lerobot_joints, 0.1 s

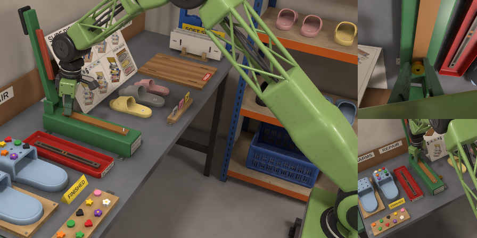R joints 4 47 85 3 44 -31, 985 -52 72, 8 4 -100, -41 91 0, 26. Torso joints 566. Camera 258 909 834, 28 -79 -54, -92 -39 10
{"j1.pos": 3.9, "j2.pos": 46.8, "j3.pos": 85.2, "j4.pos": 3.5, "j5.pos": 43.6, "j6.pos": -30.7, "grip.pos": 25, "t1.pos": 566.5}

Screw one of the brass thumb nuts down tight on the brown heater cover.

{"j1.pos": 3.4, "j2.pos": 46.7, "j3.pos": 85.4, "j4.pos": 1.2, "j5.pos": 42.9, "j6.pos": -10.1, "grip.pos": 16, "t1.pos": 566.5}
